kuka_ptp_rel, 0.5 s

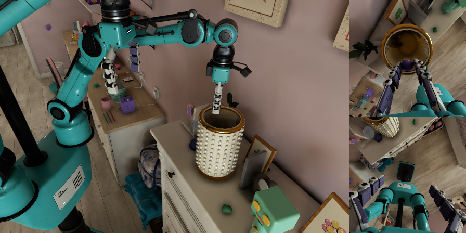R joints -27 10 60 0 90 27, 431 26 474, 0 0 -100, 0 -100 0, 116. L joints 5 36 79 0 90 1, 659 237 310, -1 0 -100, 11 -99 0, 35. Torso joints 483. Camera 733 -480 779, -25 77 -59, 95 30 0

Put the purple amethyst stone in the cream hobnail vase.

L: PTP_REL {A1 -0.22, A2 2.29, A3 -1.48, A4 -0.25, A5 -0.26, A6 0.28}
L: GRIP(0.9)
